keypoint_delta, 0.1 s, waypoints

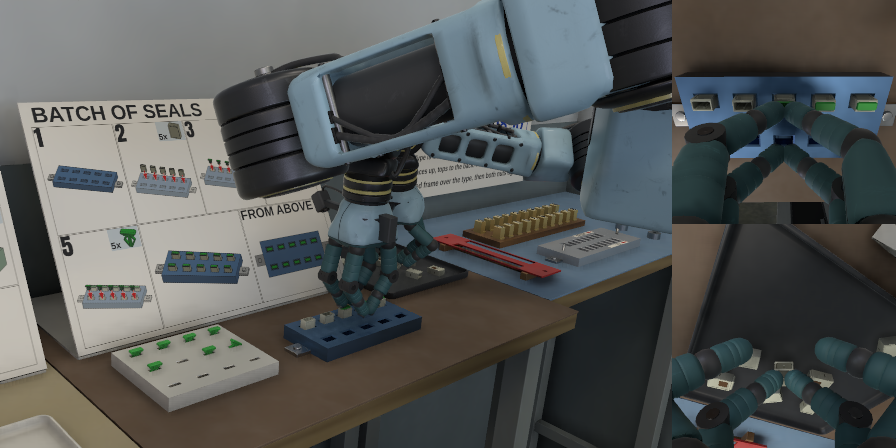R 118 366 1092, 7 98 20, -96 1 28, 37, tips 19 -26 111, 19 27 111, -19 8 128, -19 -8 128. L 54 349 874, 0 100 0, 73 0 68, 0, tips 19 7 130, 19 -7 131, -19 -6 130, -19 6 130. Base. Camera 394, 2 27 96, 100 -8 0

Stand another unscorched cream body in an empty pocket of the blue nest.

R508494488493497519498500491t500500500i500499499m500495498r500504498 L500492501500501498500501498t500502500i500499500m500497500r500502500 B500500500
